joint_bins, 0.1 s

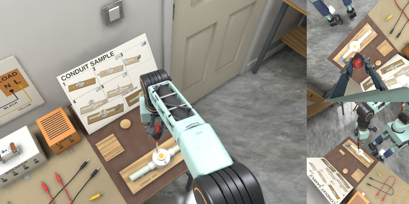R joints -6 21 3 92 -1 66 16, 526 65 243, 1 0 -100, 12 99 0, 31. Torso joints 332. Camera 109 147 1082, 54 -10 -84, -21 -98 -2

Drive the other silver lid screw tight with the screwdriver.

133 127 135 129 124 127 89 50 128
